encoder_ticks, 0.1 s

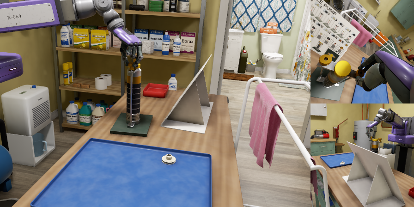R joints -20 99 24 -18 -68 31, 628 163 285, -2 -1 -100, 99 -16 -1, 19, tips 16 30 121, 23 65 123, 5 64 122, -8 28 67, -17 30 58. Torso joints 705. Base. Camera 908 -838 503, -17 92 -34, 98 19 5
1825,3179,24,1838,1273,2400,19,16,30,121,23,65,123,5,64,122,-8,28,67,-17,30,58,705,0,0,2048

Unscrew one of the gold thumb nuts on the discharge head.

1898,3179,18,2092,1333,1978,4,16,44,117,22,57,121,5,58,120,-8,29,64,-16,30,58,705,0,0,2048
